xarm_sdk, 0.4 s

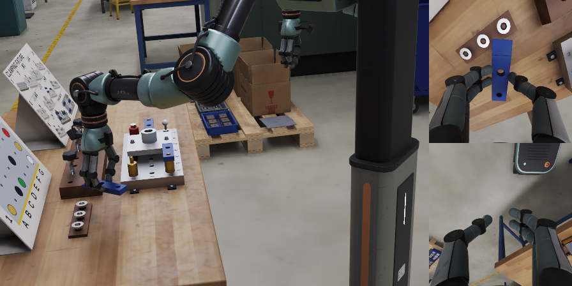R 371 -369 163, 0 0 -100, -8 100 0, 28, tips 0 -23 145, 12 22 146, -12 22 146. L 399 479 69, 0 0 -100, 15 -99 0, 24, tips 0 21 144, 12 -21 146, -12 -21 146. Base. Camera -669 1375 692, 58 -73 -37, -80 -60 -6
right.set_servo_cartesian([371.0, -369.2, 163.4, 179.8, -0.2, -175.6])
right.set_gripper_position(192)
right.move_thumb(0.0, -23.1, 145.1)
right.move_index(11.5, 22.3, 146.5)
right.move_middle(-11.5, 22.5, 146.4)
left.set_servo_cartesian([398.7, 479.1, 68.7, -179.8, -0.1, 8.4])
left.set_gripper_position(162)
left.move_thumb(0.0, 20.6, 144.4)
left.move_index(11.5, -20.5, 146.0)
left.move_middle(-11.5, -20.6, 146.0)
base.move(0.0, 0.0, 0.0)

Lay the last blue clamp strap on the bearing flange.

right.set_servo_cartesian([370.7, -369.6, 163.3, 179.8, -0.2, -175.6])
right.move_thumb(0.0, -23.2, 145.1)
right.move_index(11.5, 22.4, 146.4)
right.move_middle(-11.5, 22.6, 146.3)
left.set_servo_cartesian([404.1, 467.0, 71.6, -179.9, -0.2, 5.4])
left.set_gripper_position(64)
left.move_thumb(0.0, -0.2, 135.1)
left.move_index(11.5, -2.7, 139.8)
left.move_middle(-11.5, -2.8, 139.7)
base.move(0.0, 0.1, 0.0)
